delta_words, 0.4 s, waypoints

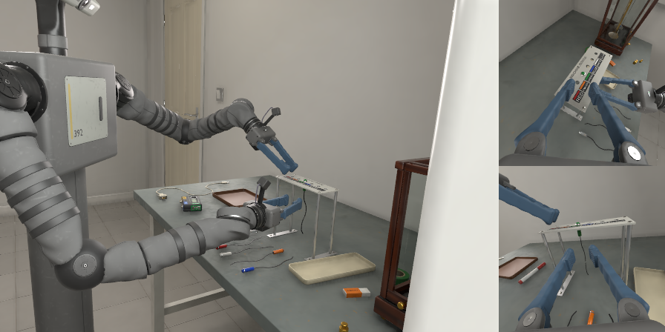R 137 326 1011, 65 0 76, 76 0 -65, 30. L 134 241 1103, 64 62 -46, -58 0 -81, 30. Camera 475, 1 21 98, 100 -5 0

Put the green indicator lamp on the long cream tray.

R right 44 away 51 tipaway 0 close 8 L right 21 down 7 near 17
